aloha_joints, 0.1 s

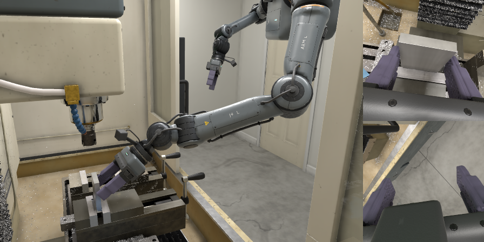R joints 94 97 -124 135 -45 -11 129, 301 -321 1231, 24 34 -91, -13 -92 -37, 94. L joints 8 28 -16 71 13 -32 -138, 605 480 1081, 72 38 -58, 46 -89 0, 65. Torso joints 772. Base. Camera 338 1148 1465, 7 -96 -28, -100 -8 0
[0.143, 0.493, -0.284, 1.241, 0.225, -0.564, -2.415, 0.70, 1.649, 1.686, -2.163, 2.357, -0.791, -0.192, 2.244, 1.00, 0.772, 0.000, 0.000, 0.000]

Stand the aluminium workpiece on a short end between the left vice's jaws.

[0.144, 0.486, -0.279, 1.232, 0.228, -0.555, -2.423, 0.56, 1.648, 1.686, -2.163, 2.357, -0.790, -0.193, 2.244, 1.00, 0.772, 0.000, 0.000, 0.000]
